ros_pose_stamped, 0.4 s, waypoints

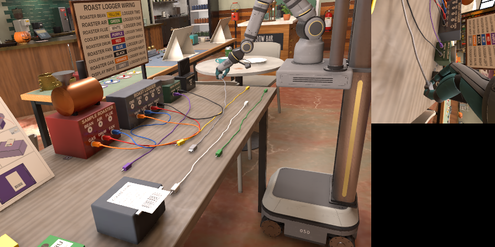R 480 82 79, 41 -41 -82, 70 71 -1, 6, tips 13 25 104, 13 51 105, 6 37 53. Base. Camera -43 1530 448, 43 -82 -37, -90 -43 -8
pose: {position: {x: 0.4804, y: 0.0825, z: 0.0788}, orientation: {x: 0.361, y: 0.882, z: -0.119, w: 0.279}}
gripper: {position: 0.0061}
thumb: {thumb_x: 0.0127, thumb_y: 0.0255, thumb_z: 0.1039}
index: {index_x: 0.0131, index_y: 0.0509, index_z: 0.1049}
middle: {middle_x: 0.0056, middle_y: 0.0374, middle_z: 0.0535}
base: {forward: 0.0000, left: 0.0000, turn_left: 0.000}

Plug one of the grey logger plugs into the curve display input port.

pose: {position: {x: 0.5348, y: 0.0796, z: 0.0762}, orientation: {x: 0.140, y: 0.943, z: -0.042, w: 0.299}}
gripper: {position: 0.0000}
thumb: {thumb_x: 0.0137, thumb_y: 0.0380, thumb_z: 0.1001}
index: {index_x: 0.0150, index_y: 0.0390, index_z: 0.1008}
middle: {middle_x: 0.0055, middle_y: 0.0374, middle_z: 0.0534}
